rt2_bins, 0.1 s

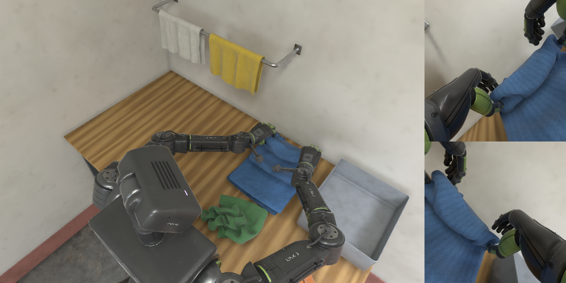R 742 -101 925, 57 1 -82, 78 33 54, 36, tips 14 21 125, 21 73 125, 4 72 125, -13 73 122, -27 75 109. L 727 88 921, 56 -1 -83, -81 21 -54, 36, tips 15 -22 125, 21 -73 126, 4 -72 125, -13 -73 121, -28 -75 109. Base. Camera -90 -290 1924, 48 43 -76, 66 -75 0

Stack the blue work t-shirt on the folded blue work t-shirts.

0 128 128 131 129 131 129 136 128 128 128 128 128 128 128 128 128 128 128 128 128 128 128 128 128 131 127 131 128 135 128 128 128 128 128 128 128 128 128 128 128 128 128 128 128 128 128 128
